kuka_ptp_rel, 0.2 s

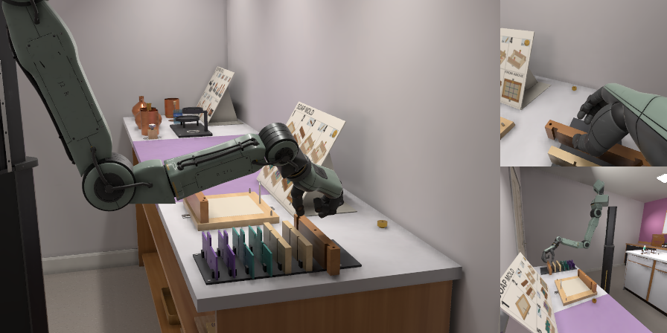R joints -40 12 93 27 -68 6, 432 479 108, -34 37 -87, 73 68 0, 31, tips 19 30 148, 31 81 150, 9 81 150, -13 49 79. Torso joints 797. Base. Camera 984 -833 559, -46 85 -24, 88 48 -1

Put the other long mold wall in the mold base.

PTP_REL {A1 2.40, A2 -0.22, A3 -0.27, A4 1.19, A5 -0.18, A6 -1.97}
GRIP(30.9)
